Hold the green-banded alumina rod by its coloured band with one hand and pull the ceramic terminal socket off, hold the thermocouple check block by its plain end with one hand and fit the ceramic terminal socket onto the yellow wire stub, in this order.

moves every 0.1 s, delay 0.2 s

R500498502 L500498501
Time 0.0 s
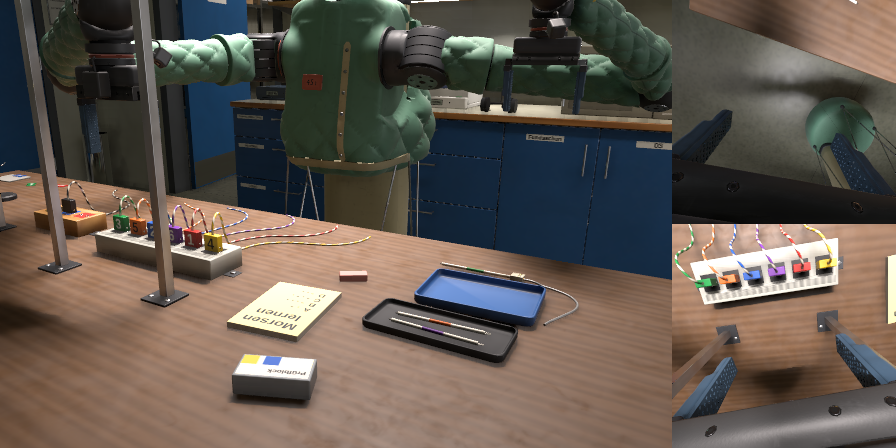C517 R417536460500600500591500457110e355505568 L594525510500600500409500542110e687515582

hold
L499499502
R499499501
L499499501500499500500
L499500500
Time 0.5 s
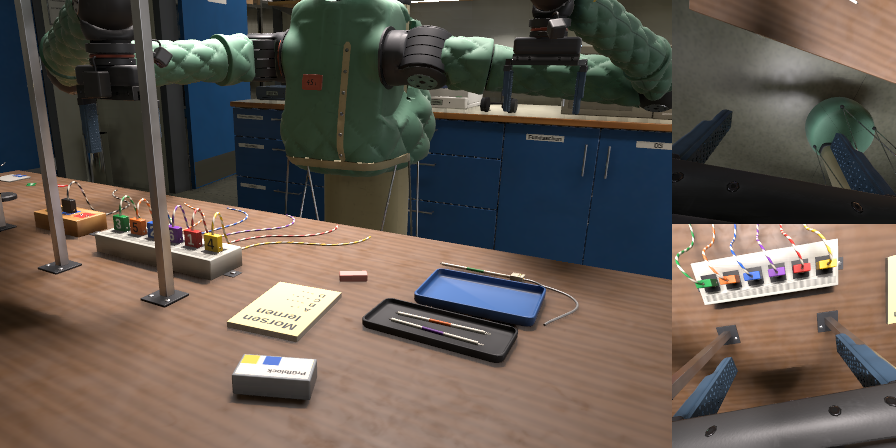C517 R418536460500600500591500457110e355505568 L594525510500600500409500542110e687515582

L499501500500499500500
L499501500500498500500e498502494
L498501499500498501500e498504494
L498501499500498501500e498504494
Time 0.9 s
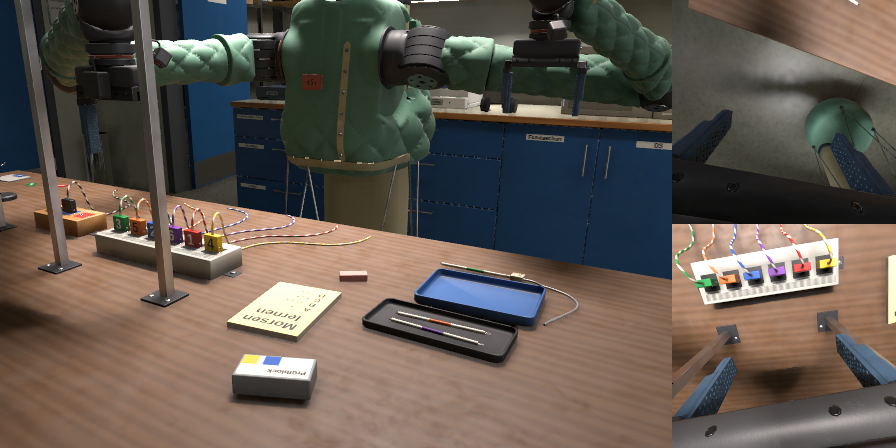C517 R417536460500600500591500457110e355505568 L593526509500600501409500541110e687516581

L498502499500497500500e498500494
L497503499500497500500e498502493
L497503498500497501500e498502494
L497503498500497501500e498502494
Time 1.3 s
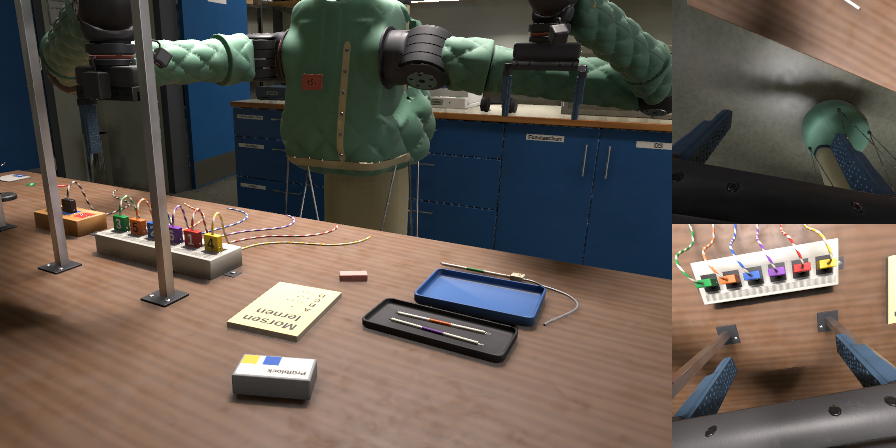C517 R417536460500600500591500458110e355505568 L593527508499600501407499537110e686518580

L497503498500496501500e497502493
L496504497500496501500e497503492
L496505497500496501500e497503492
L496505497500496500500e497502492
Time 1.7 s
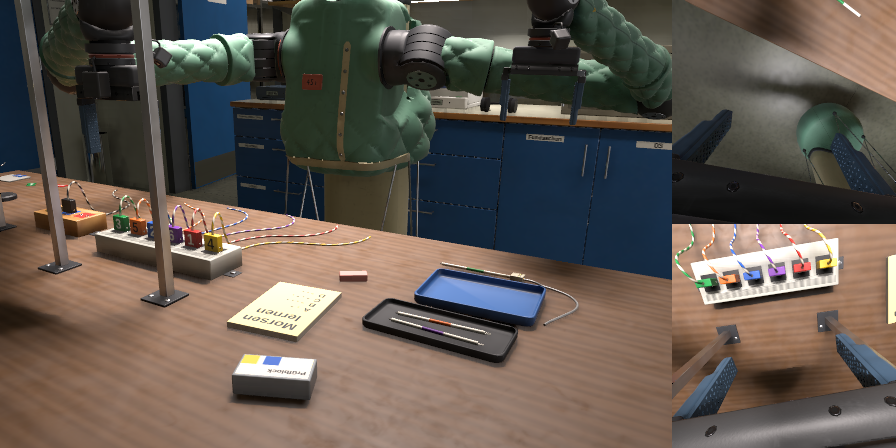C517 R417536460500600500591500457110e355505568 L591530507498600501405497532110e685520579

L495505497500495500500e497504491
L495505496500495501500e496504491
L495506496500495501500e497504492
L494506496500495501500e496503491
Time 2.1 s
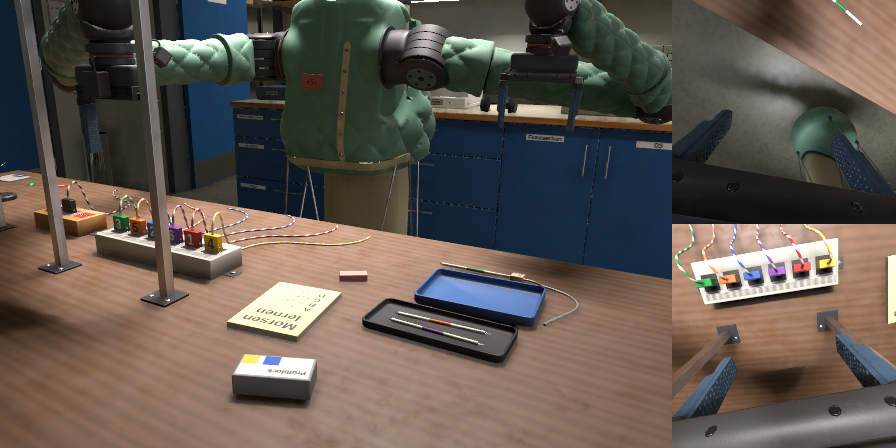C517 R417536460500600500591500457110e355505568 L590533505497600502403497526110e684523576

L493507496500495501500e496504491
L493506495500495501500e496504490
L493506495500494501500e496503490
L493507495501494500500e497503489
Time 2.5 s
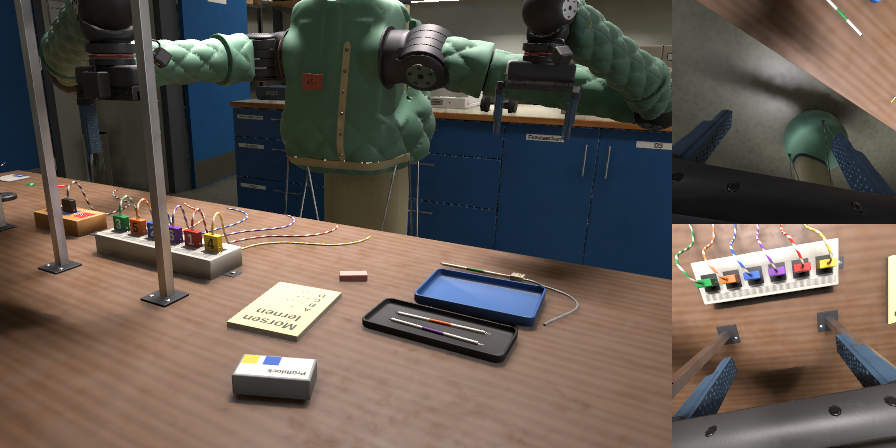C517 R417536460500600500591500457110e355505568 L587536502495600502402495518110e683526574

L492507495501494500500e496502488
L491507495500494500500e495504488
L491507495500494501500e495502489
L491507495500494501500e495503489
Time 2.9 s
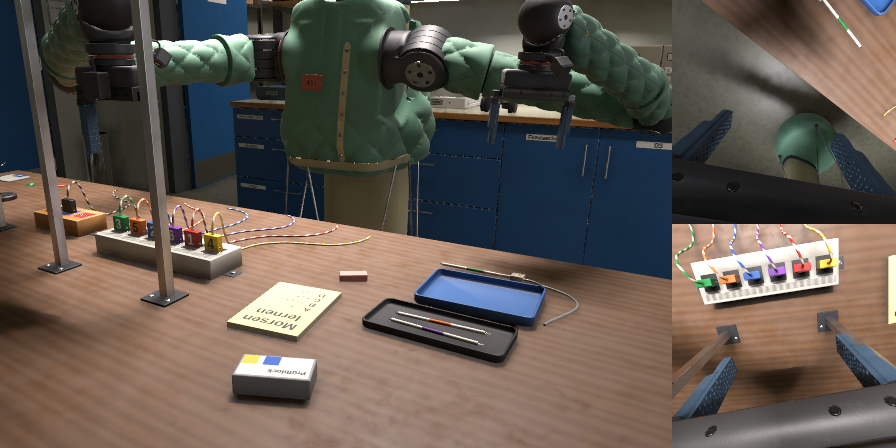C517 R417536460500600500591500457110e355505568 L584540499495600502401495509110e681528570

L491508494500494500500e495503488
L490507494500494500500e494501487
L490507494500494500500e494501487
L490507494500494500500e494502487
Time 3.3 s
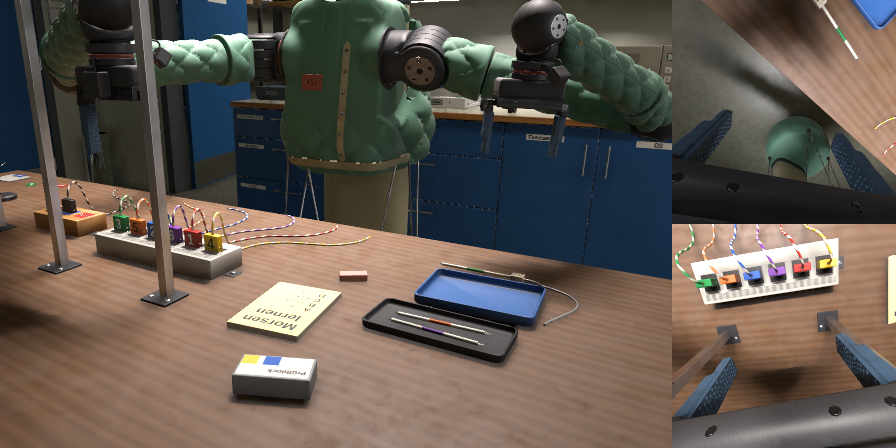C517 R417536460500600500591500457110e355505568 L580544496494600502400494500110e678531566

L490507494500493500500e495499487
L489507494500493500500e494499486
L489507495500494500500e493499486
L489507494500494500500e493499486
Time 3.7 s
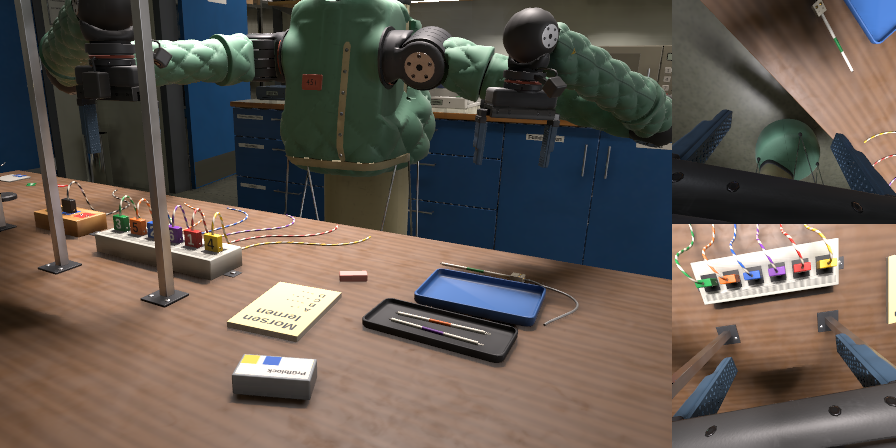C517 R417536460500600500591500458110e355505568 L576547493495600502401495491110e676533561

L489507494500493499500e495496486
L489506494499493499500e494497486
L489506494499493499500e494497486
L489506494499494499500e494496486
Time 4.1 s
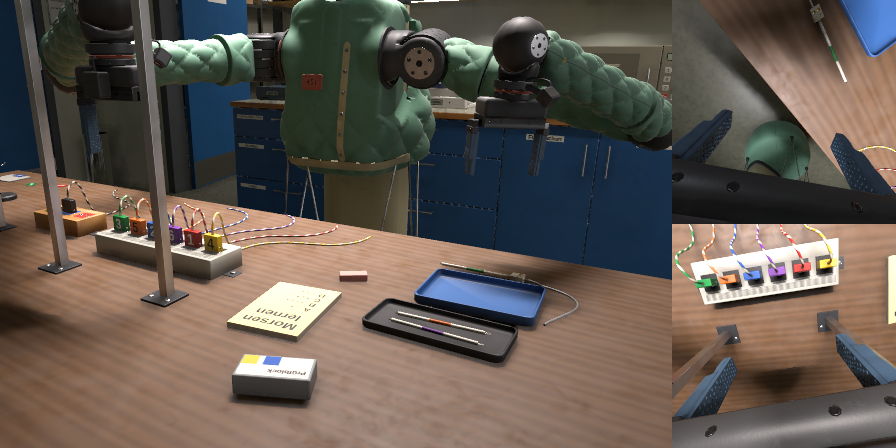C517 R417536460500600500591500457110e355505568 L571551490496600502402496481110e673534556

L489506494500494499500e493496485
L489505495500493499500e494496486
L490505495499493499500e493498487
L491505494499494499500e493499487
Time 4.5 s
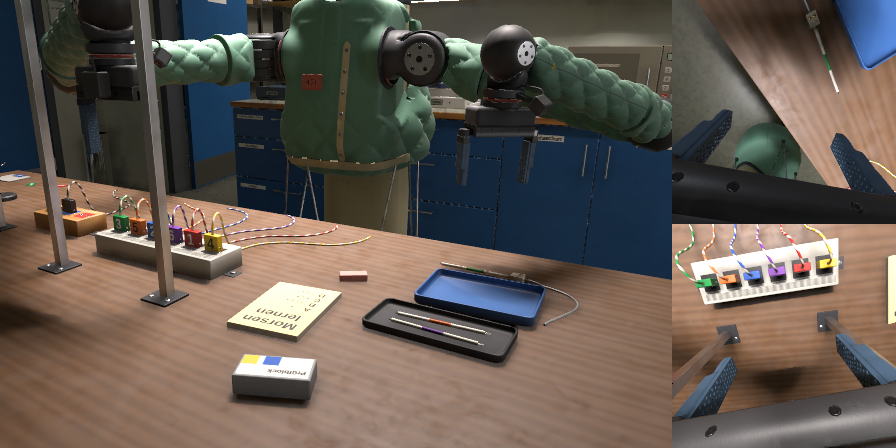C517 R417536460500600500591500457110e355505568 L567554487497600502404498472110e671533551

L491505494499494499500e491501486
L490505495499493499500e491503486
L490504495498493499500e491503487
L492504495498493498500e491503487
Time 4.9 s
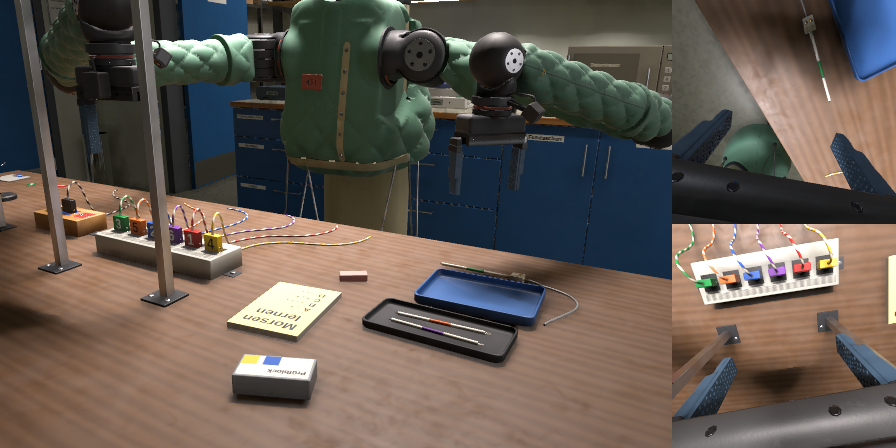C517 R417536460500600500591500457110e355505568 L563557484499600500407499463110e669531547

L493504495499494498500e489503486
L492504495499494498500e490502486
L492503494498493498500e491502487
L493503494498493498500e492502488
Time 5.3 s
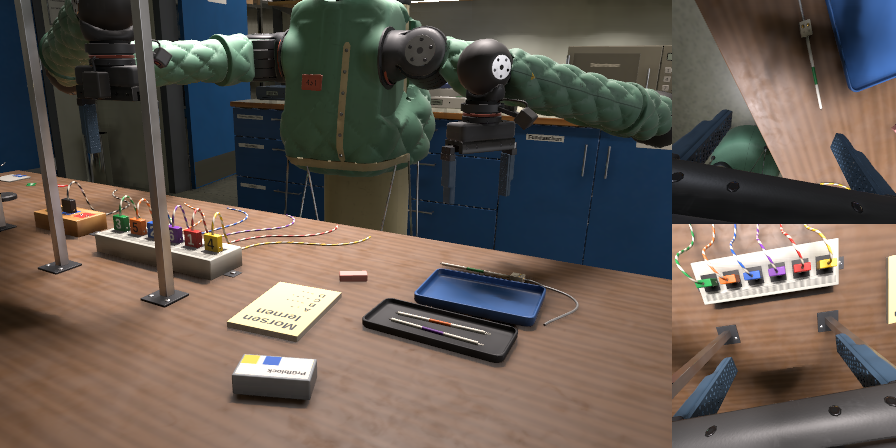C517 R417536460500600500591500457110e355505568 L559560481502600499411501454110e666529542

L494503495498494499500e491503489
L494503495498494499500e491502489
L495502495498494498500e492501489
L495502495498494498500e492500489
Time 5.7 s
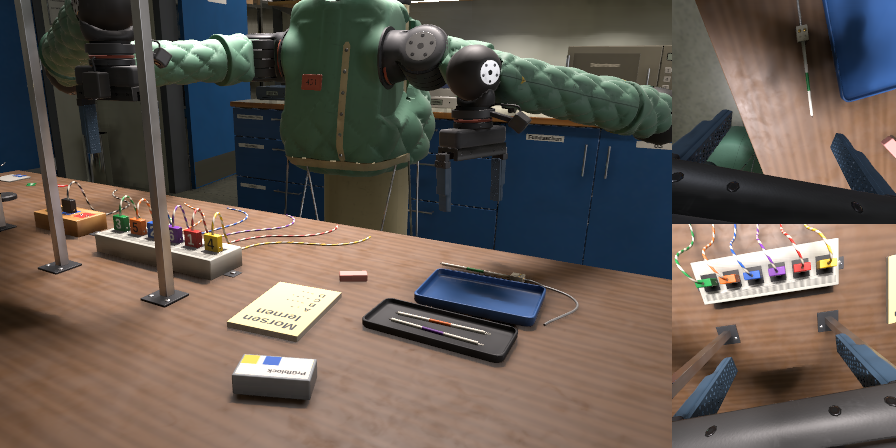C517 R417536460500600500591500457110e355505568 L557562478505600496416502446110e664527538

L495502496498494498500e492500489
L496502495497494498500e491500489
L497501495497495498500e493501491
L497501496498495498500e494499491
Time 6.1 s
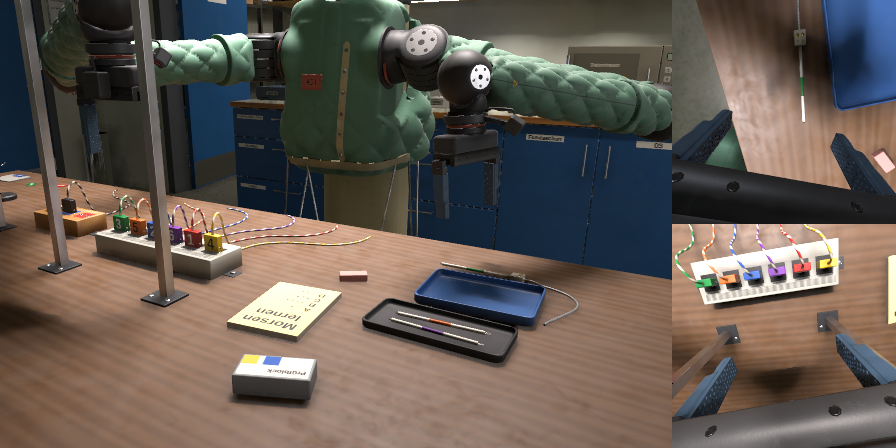C517 R417536460500600500591500458110e355505568 L555563476509599494421503438110e662525535

L498501496498495499500e494498492
L498501495498494499500e493497491
L498501496497495498500e493498491
L498501496497495498500e493498491
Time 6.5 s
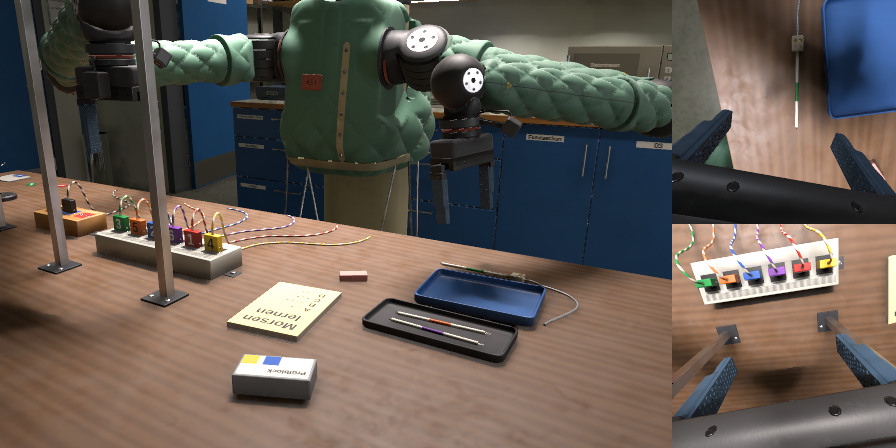C517 R417536460500600500591500457110e355505568 L554565473511599492427503432110e661522533

L499501497498495498500e494499492
L500500496498495499500
L500500497498496499500e493500493
L500500497498496499500e494497493
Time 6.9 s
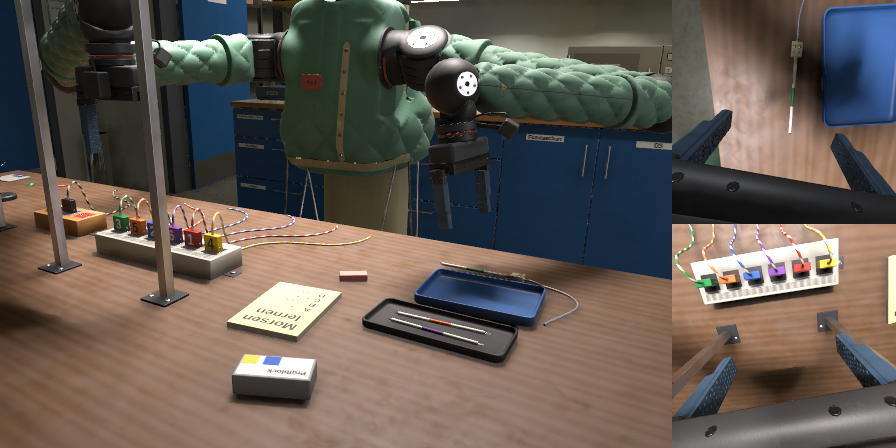C517 R417536460500600500591500458110e355505568 L554566471515598490432503427110e660520531

L500499497498496499500
L500499497498496499500e494498493
L500500498498497499500
L500499498498497499500e495498494
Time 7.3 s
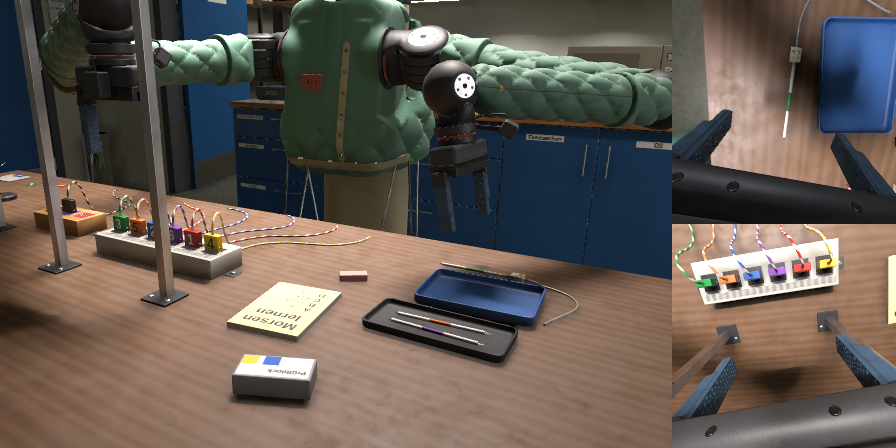C517 R417536460500600500591500457110e355505568 L554567470517598488436502423110e659518529

L500499498498497499500
L501498498498497499500e494499494
L501499499499498499500
L501499499499498499500
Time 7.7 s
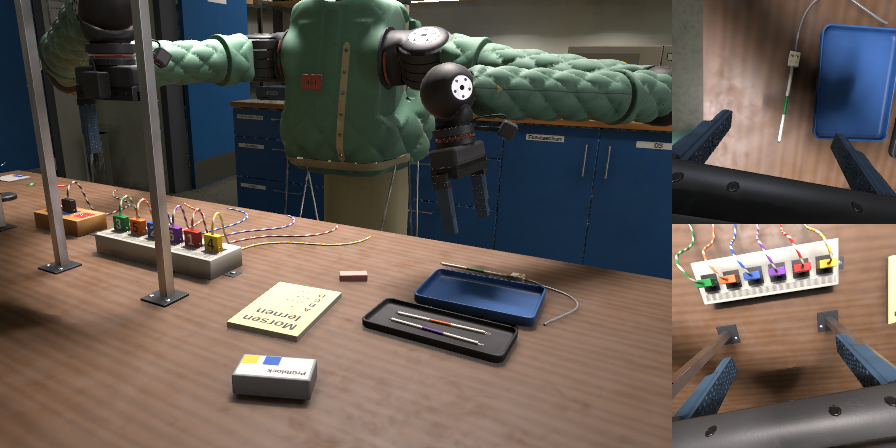C517 R417536460500600500591500457110e355505568 L554567468519597487440501420110e658517528

L500499499499498499500e495500494
L500499499e496499495
L500498500499499500500e496500496
L500499500499499500500e496501496
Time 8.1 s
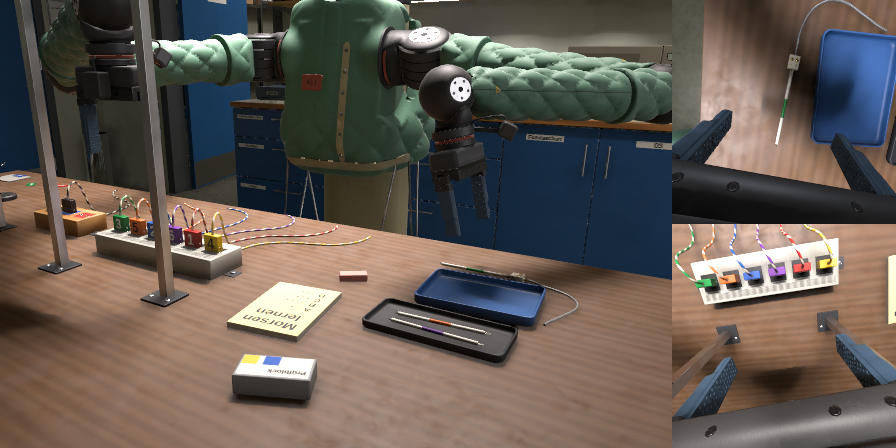C517 R417536460500600500591500457110e355505568 L555567467521597486442501419110e658515528

L500498500499499500500
hold
L500498501
hold
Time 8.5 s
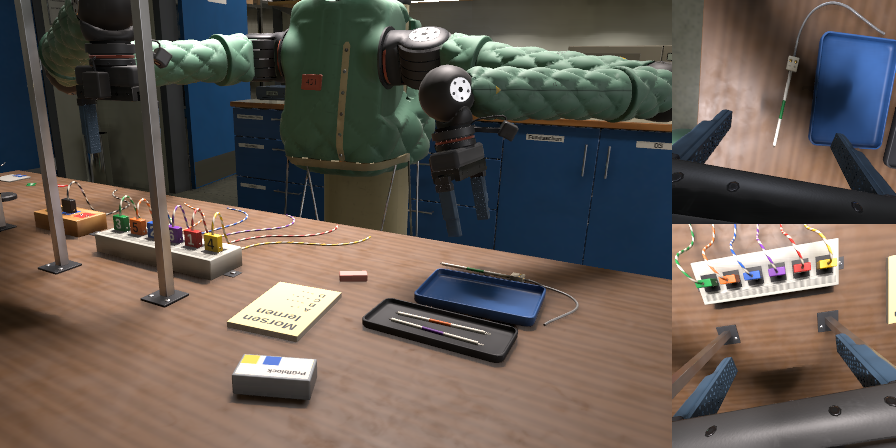C517 R417536460500600500591500457110e355505568 L555567467521597485443500418110e658515528

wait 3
L499497502
L499497503
hold
hold
L500501501500500499460
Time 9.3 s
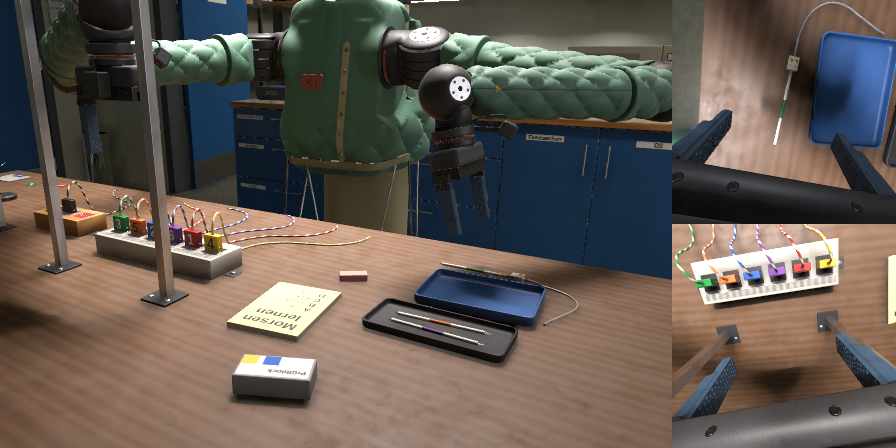C517 R417536460500600500591500457110e355505568 L555567467521597485443500418110e658515528

L501506500500499499460
L501513500500499500460
L502518500499500500460
L502521500499500500462
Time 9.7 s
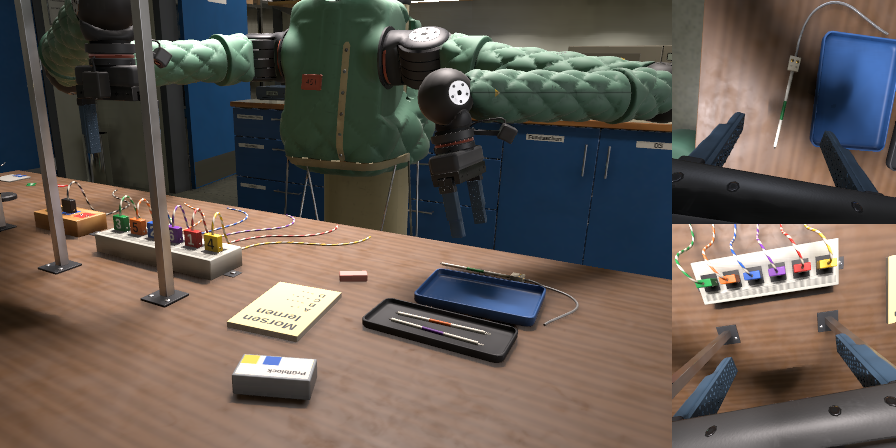C517 R417536460500600500591500458110e355505568 L555570467521597486443500418066e658515528

L502521500
L502519500
L502516500
L502513499
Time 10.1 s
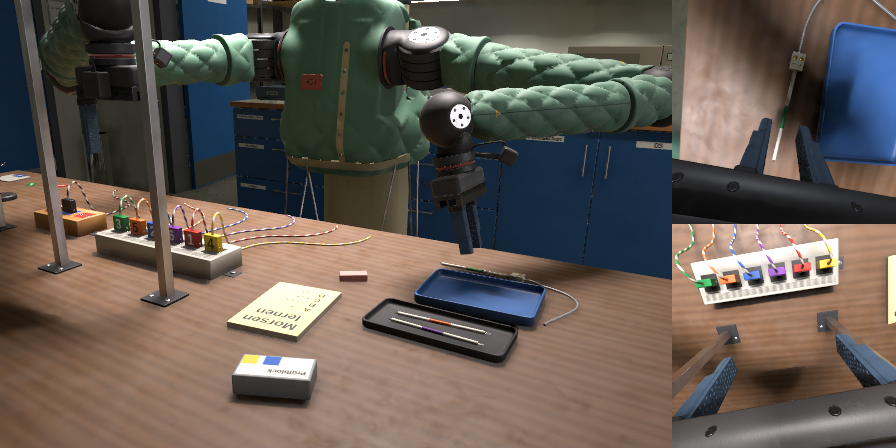C517 R417536460500600500591500457110e355505568 L556580466522597485443500418028e658518528

L502511499
L502507500
L501503500
L500501500
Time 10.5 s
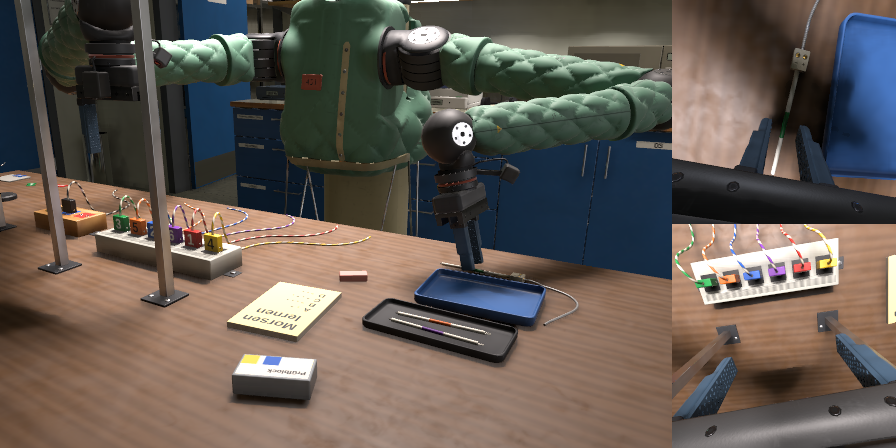C517 R417536460500600500591500457110e355505568 L557585466522597485443500418028e658519529

L500499501
hold
hold
L499498501500500500472
hold
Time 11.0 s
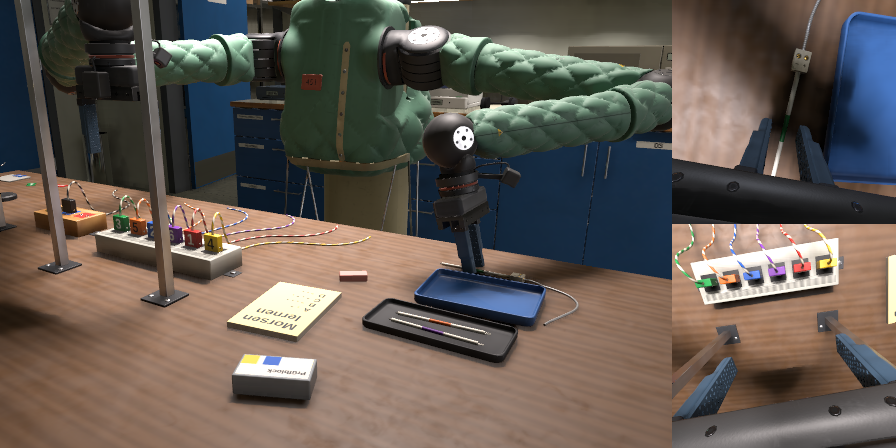C517 R417536460500600500591500457110e355505568 L557586466522597485443500418028e659519529

hold
hold
hold
hold
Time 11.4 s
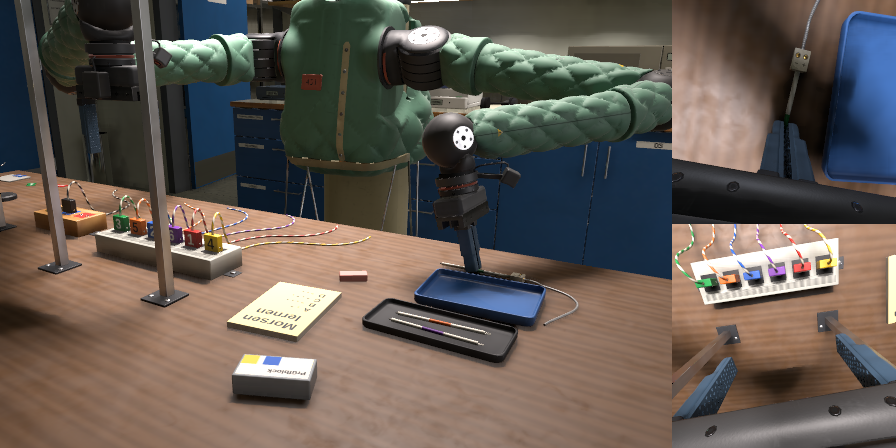C517 R417536460500600500591500457110e355505568 L557586466521597485443500418003e658519529

hold
hold
R503498506500500500460 L500495502500502500500
R508498512500500500460 L499490502500504500500
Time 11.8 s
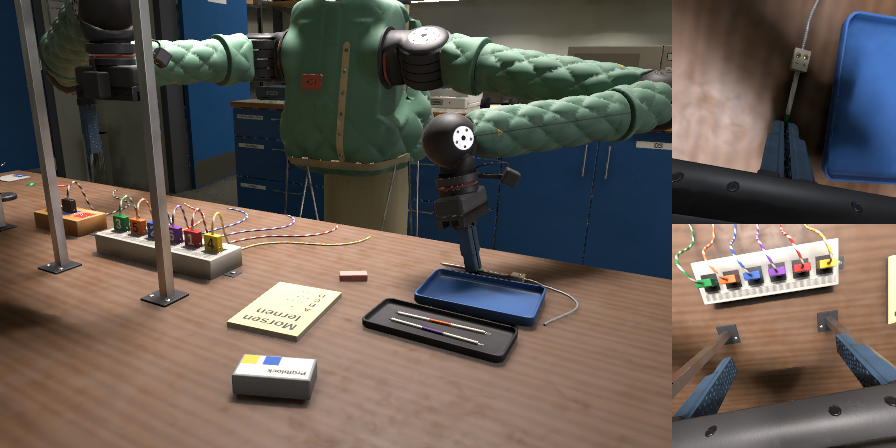C517 R417536460500600500591500457110e355505568 L557586466521597485443500418003e658519529

R516498521500500500460e497492502 L498481503500506500500e496502497
R523498529500500499460e496487504 L496474504500508500500e499493497
R531497531501499499474 L495471506500511500500e500492498
R538499528502499499500 L493468507500514500500e499493498
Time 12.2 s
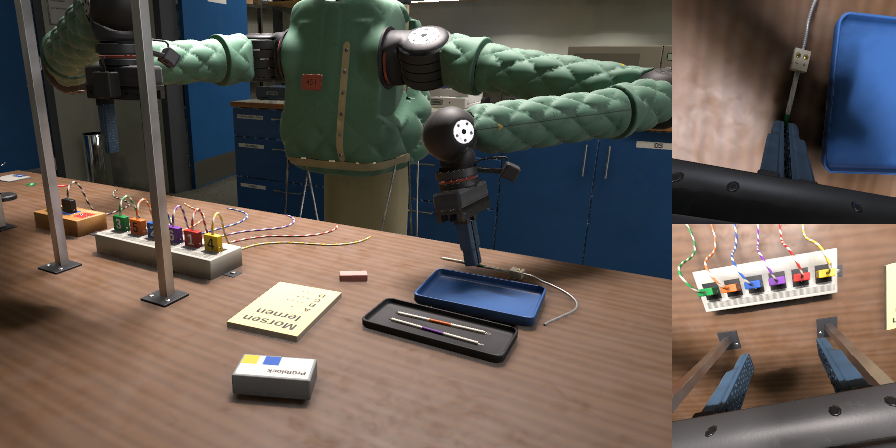C517 R422536466500600500591500457053e353501570 L557581466520597484438500422003e659517529

R545501517503499499500 L490472508500516499500
R549501508504499498500 L488474509500517500500
R552501500505498498500 L486479510500518500500
R553500495505498498500e538488470 L485480511500519500500e497501496
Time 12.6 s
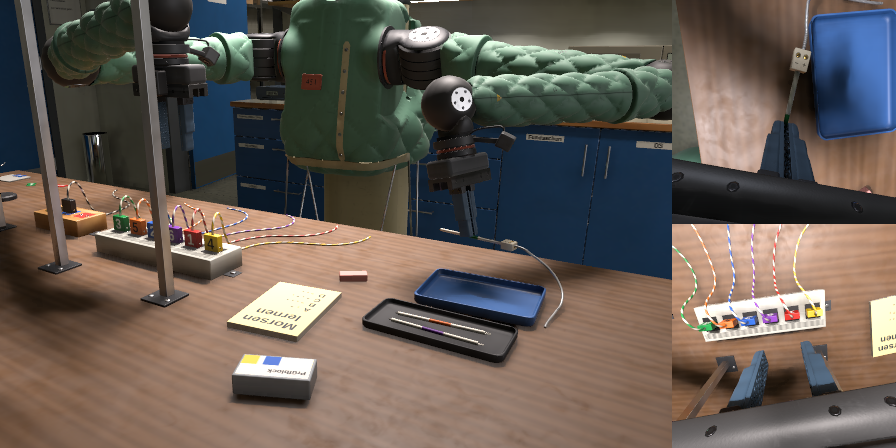C517 R439536475501600503591500459038e358501566 L553569469517596480423500436003e660514530

R556501493505498497500e541484470 L484480512500519500500e496500495
R553499493504498498500 L484480512500518500500e496497494
R555500493504498498500 L483480513499519500500e495498494
R555500493504498498500 L483481512500519500500
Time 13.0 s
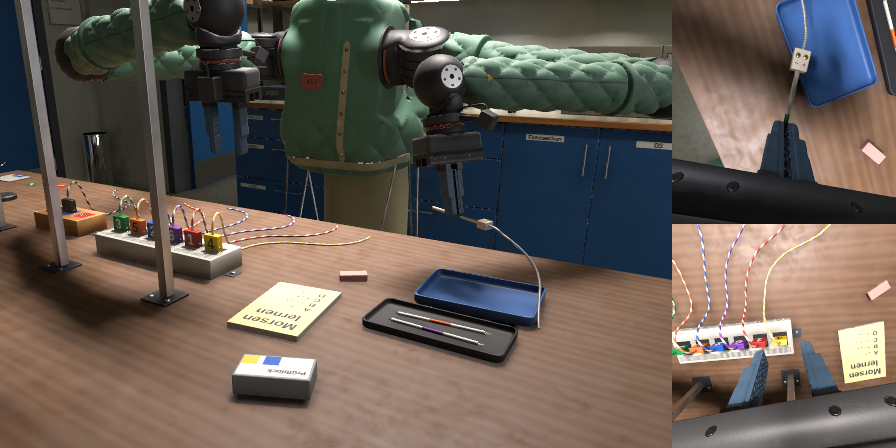C517 R462537472504599511592501461038e373497554 L547561473511597476409500459003e659512529

R553500493504499497500 L483484512500519500500
R554501493504498497500 L480485512500519500500
R552501493504498498500 L479488513500519500500
R551501494503498498500 L477491512500519500500
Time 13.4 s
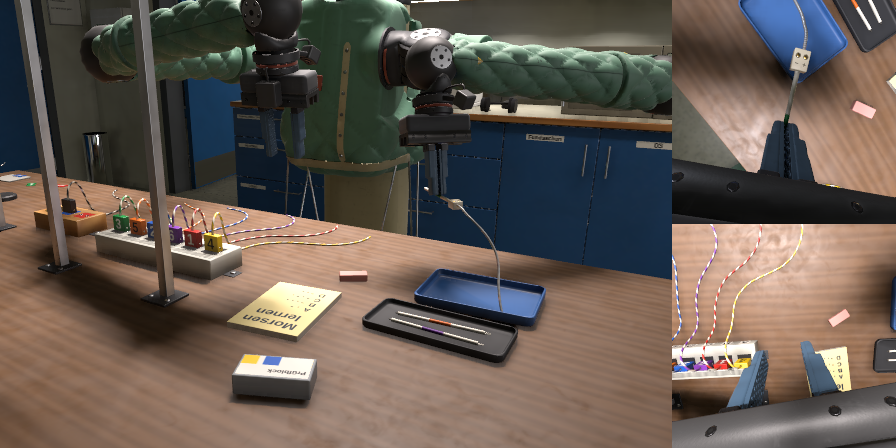C517 R485538469506598517593500464038e391498544 L540554477504596474401500486003e658512527

R548503496503499498500 L476494512500519500500
R543504498 L475495512500519500500
R532504500501499499500 L478495511500517500500
R524503501 L481495510500514500500
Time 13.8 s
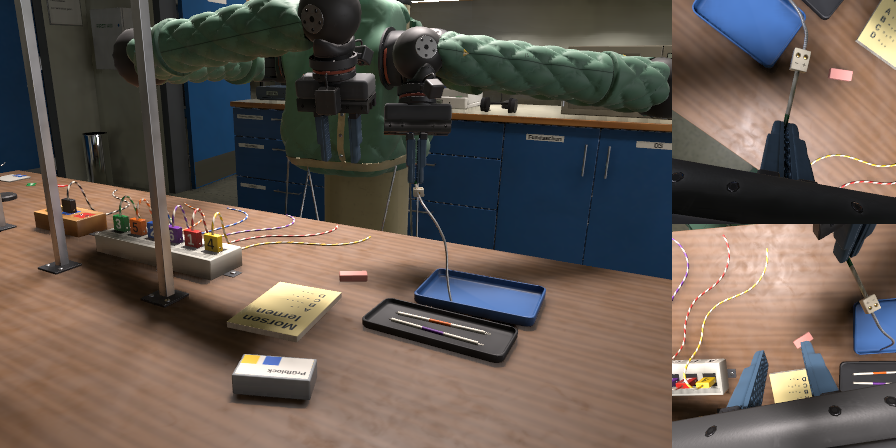C517 R506540466508597523594500466038e409500538 L531552482497597474401500514003e653513522

R514503501 L486496508500510500500
R508501501500500500500 L491497505500506500500
L496498503500503501500
L499498502
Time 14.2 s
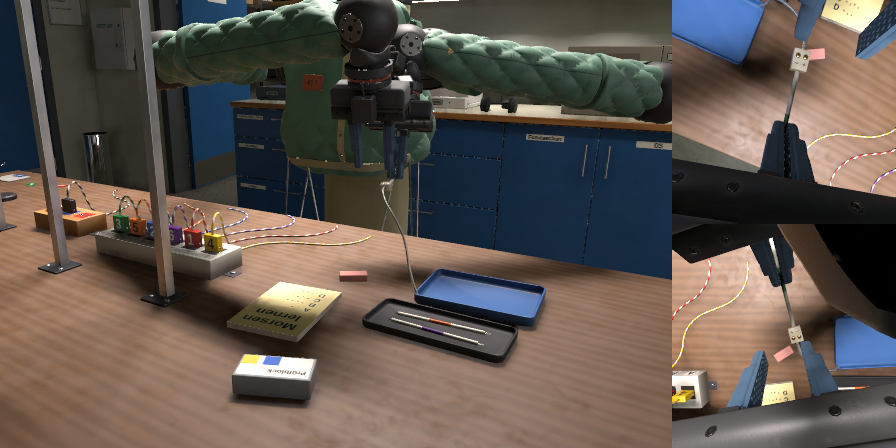C517 R515542465509597524594500467038e416501536 L524551485492597475405500532003e650515519

hold
hold
hold
hold
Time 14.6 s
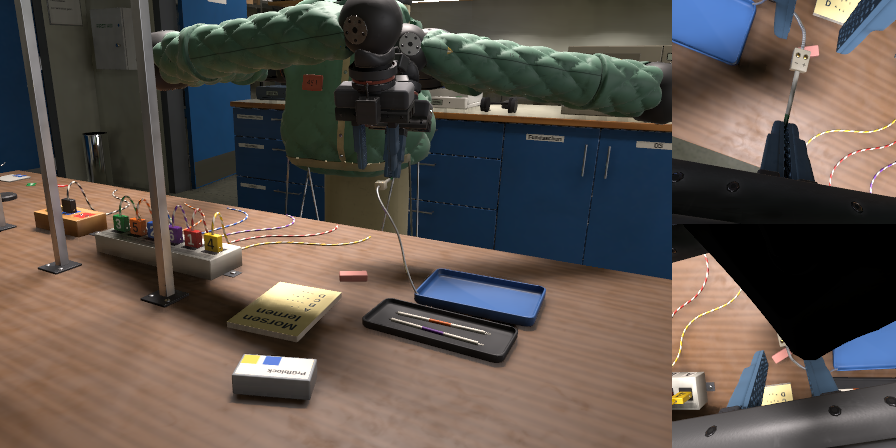C517 R515542465509597524594500467038e416501536 L523551485491597476406499533003e651514520

R500497502
R499497503
R499497503
hold
L499498501
hold
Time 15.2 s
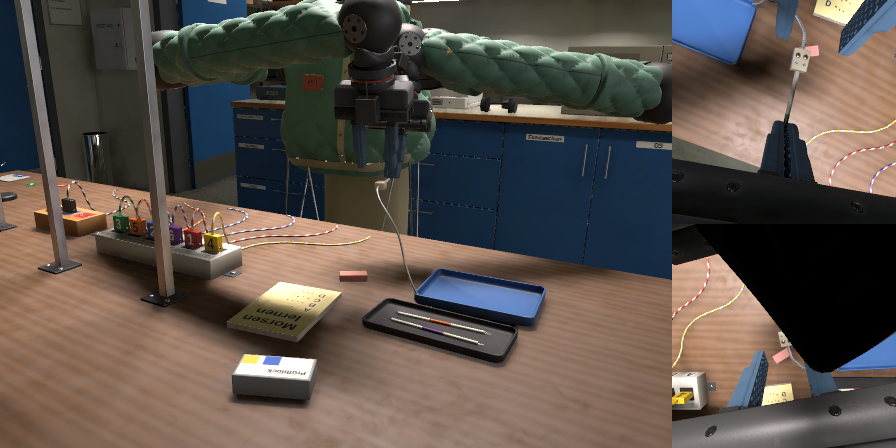C517 R515541466509597524594500467038e415500536 L523551485491597476406499533003e651514520

R500499502
R500502502500500499500
R501507503
R502512504500500498500
R503515504500500498500
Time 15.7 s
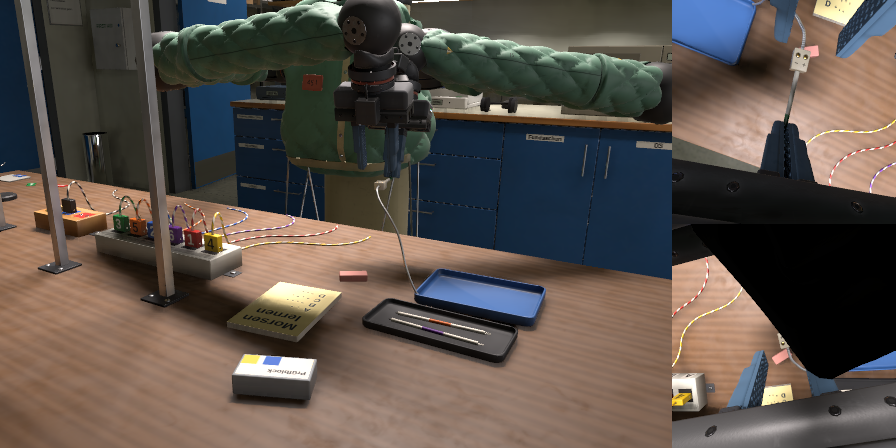C517 R516543466509597524594499467038e415502536 L523550485491597476406499533003e650514520

R503515505
R502513505
R501508504
R500504503
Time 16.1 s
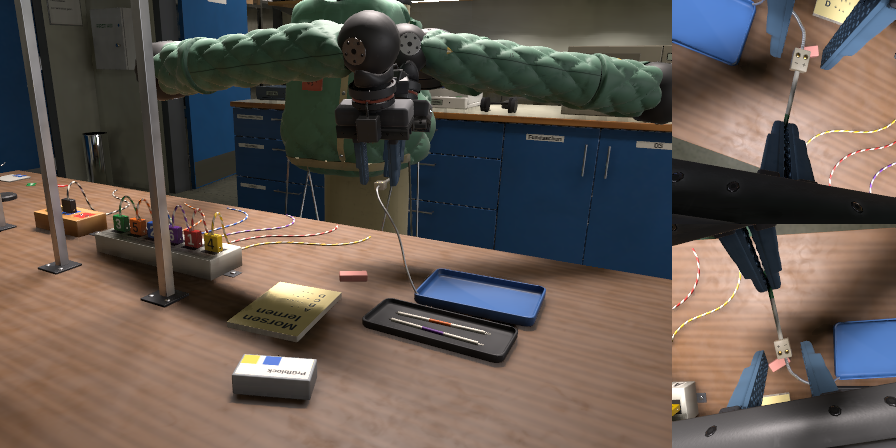C517 R517550467511596524594498467038e415506536 L523551485491597476406499533003e650514520

hold
hold
hold
R500499501500500500462
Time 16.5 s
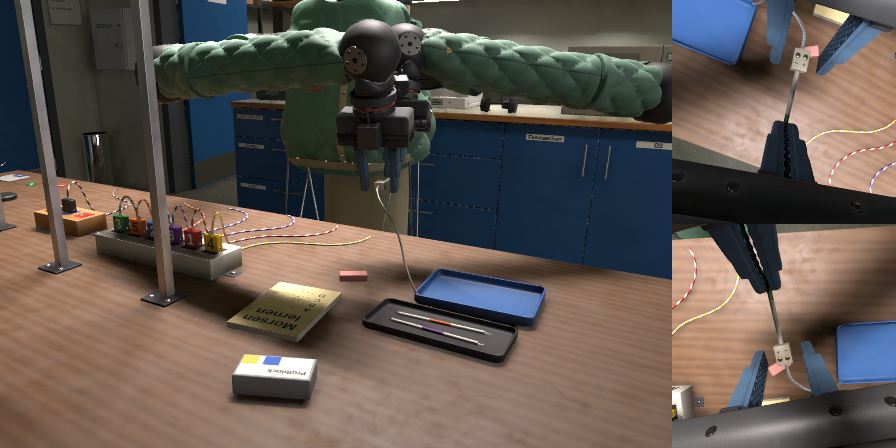C517 R517551468511596524594498467038e414507536 L523550485491597476406499533003e650514520

hold
hold
hold
hold
hold
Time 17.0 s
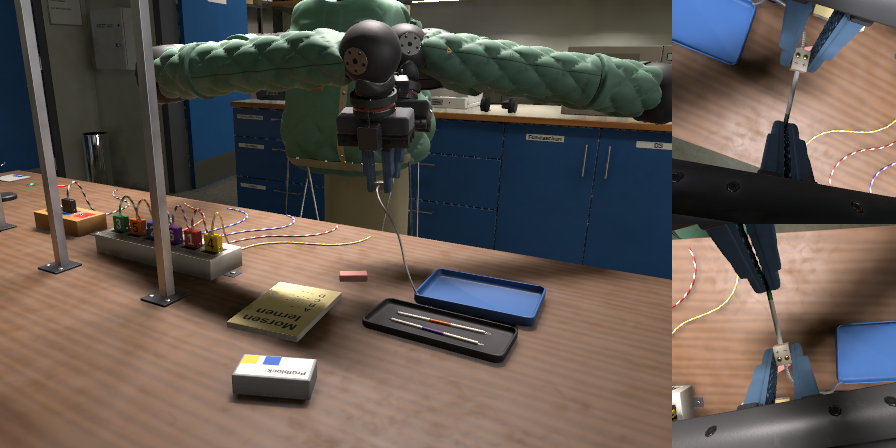C517 R517551468511596524594498467016e414507536 L523551485491597476406499533003e650514520

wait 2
R499498500
R499498499
R497498496
R496498493
R495498490
